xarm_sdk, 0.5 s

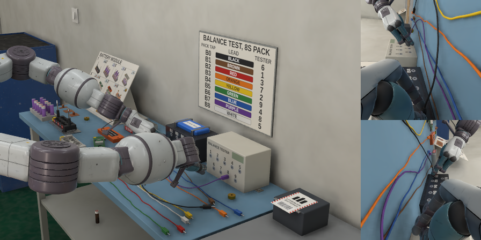R 926 -437 37, 79 3 -61, 2 100 7, 0, tips 15 59 147, 30 57 153, 9 55 81. L 949 -140 38, 78 -6 -62, 1 100 -9, 0, tips 17 -46 153, 24 -73 156, 9 -56 78. Base. Camera -26 -1702 763, 53 78 -32, 83 -56 0
right.set_servo_cartesian([926.0, -437.3, 37.3, 173.5, 52.0, 174.0])
right.set_gripper_position(0)
right.move_thumb(14.9, 58.6, 147.4)
right.move_index(30.2, 57.1, 152.9)
right.move_middle(8.9, 54.8, 80.9)
left.set_servo_cartesian([948.6, -140.1, 38.2, -171.6, 51.3, -173.8])
left.set_gripper_position(0)
left.move_thumb(17.0, -46.5, 152.8)
left.move_index(24.3, -72.6, 156.1)
left.move_middle(9.2, -55.8, 78.2)
base.move(0.0, 0.0, 0.0)

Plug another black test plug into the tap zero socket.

right.set_servo_cartesian([926.0, -437.3, 37.2, 173.5, 52.0, 174.0])
right.set_gripper_position(52)
right.move_thumb(18.1, 37.8, 152.0)
right.move_index(27.2, 78.4, 156.6)
right.move_middle(8.9, 54.1, 92.9)
left.set_servo_cartesian([948.2, -140.0, 38.0, -171.7, 51.3, -173.9])
left.set_gripper_position(25)
left.move_thumb(17.7, -40.9, 151.8)
left.move_index(24.3, -77.3, 155.2)
left.move_middle(9.4, -56.0, 78.8)
base.move(0.1, 0.1, 0.0)
